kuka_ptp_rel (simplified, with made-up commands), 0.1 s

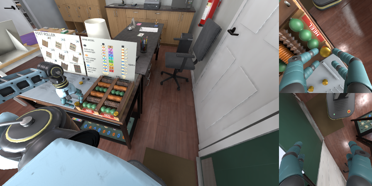R joints 121 84 -91 132 113 -110 -29, 316 -301 264, 0 0 -100, 16 99 0, 112, tips 19 -66 131, 19 66 131, -19 66 131, -19 -66 131. L joints 85 130 -96 117 -92 80 148, 202 556 74, -1 0 -100, -94 33 1, 33, tips 19 24 131, 19 -25 131, -19 -24 131, -19 24 131. Torso joints 614. Base. Head 33 49. Camera 116 43 551, 55 36 -75, 55 -84 0

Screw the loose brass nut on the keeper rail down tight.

L: GRIP(25.8)
L: SET_thumb({thumb_x -1.0, thumb_y -4.9, thumb_z 0.0})
L: SET_index({index_x 0.0, index_y 5.7, index_z 0.1})
L: SET_middle({middle_x 0.0, middle_y 4.9, middle_z -0.5})
L: SET_ring({ring_x 0.0, ring_y -4.3, ring_z -0.1})
